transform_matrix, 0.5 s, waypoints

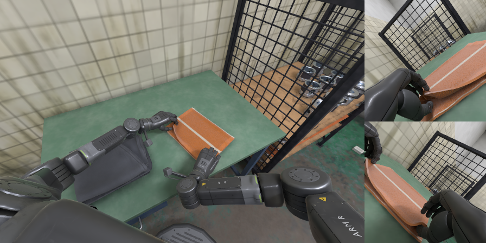R 417 47 852, 54 -9 -84, 83 -13 55, 24, tips 15 27 124, 21 66 125, 4 66 125, -12 67 122, -28 69 109. L 534 253 851, 45 -31 -84, -69 48 -54, 23, tips 15 -32 124, 21 -70 125, 4 -69 125, -12 -66 122, -28 -68 110. Base. Head 20 49. Camera 65 29 1480, 62 22 -75, 34 -94 0
right matrix: 0.156 0.827 0.539 0.417 0.988 -0.130 -0.087 0.047 -0.002 0.546 -0.838 0.852; gripper: 0.024; thumb: 0.015 0.027 0.124; index: 0.021 0.066 0.125; middle: 0.004 0.066 0.125; ring: -0.012 0.067 0.122; little: -0.028 0.069 0.109
left matrix: -0.571 -0.688 0.447 0.534 -0.821 0.479 -0.311 0.253 0.000 -0.544 -0.839 0.851; gripper: 0.023; thumb: 0.015 -0.032 0.124; index: 0.021 -0.070 0.125; middle: 0.004 -0.069 0.125; ring: -0.012 -0.066 0.122; little: -0.028 -0.068 0.110
base: 0.000 0.000 0.000
head: 0.350 0.851

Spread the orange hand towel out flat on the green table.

right matrix: 0.157 0.827 0.539 0.417 0.988 -0.130 -0.087 0.047 -0.002 0.546 -0.837 0.852; middle: 0.004 0.067 0.125
left matrix: -0.571 -0.688 0.447 0.534 -0.821 0.480 -0.311 0.253 0.000 -0.545 -0.839 0.851; thumb: 0.015 -0.027 0.125; index: 0.020 -0.064 0.126; middle: 0.004 -0.065 0.125; ring: -0.012 -0.067 0.122
head: 0.347 0.848
